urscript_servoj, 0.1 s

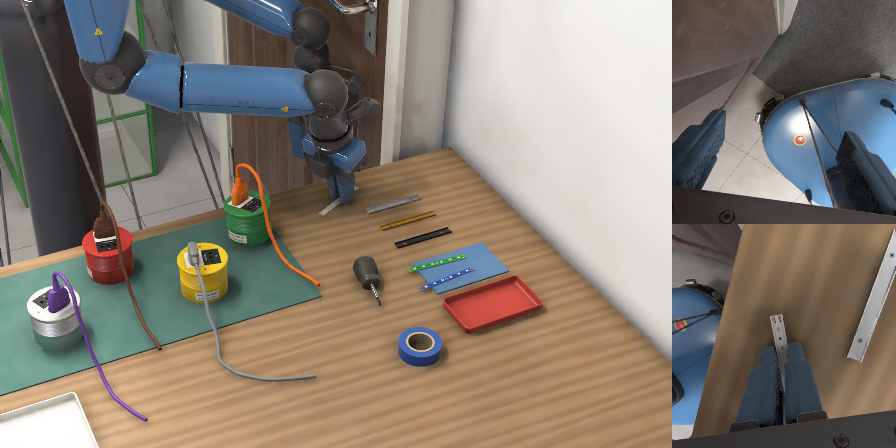R joints -17 -2 87 12 -76 128, 428 -64 795, 10 24 -97, 92 -39 0, 9. L joints -13 -16 93 1 -72 169, 328 154 746, 8 -4 -100, -41 -91 0, 94. Torso joints 772. Camera 757 -1558 1898, -18 77 -61, 97 24 2
servoj([-0.2938, -0.0275, 1.5208, 0.2042, -1.3297, 2.2346]) # right
rq_move(229) # right
servoj([-0.2259, -0.2779, 1.6165, 0.0199, -1.2545, 2.9422]) # left
rq_move(0) # left
set_torso([0.772])

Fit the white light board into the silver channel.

servoj([-0.2938, -0.0284, 1.5265, 0.2039, -1.3342, 2.2356]) # right
rq_move(238) # right
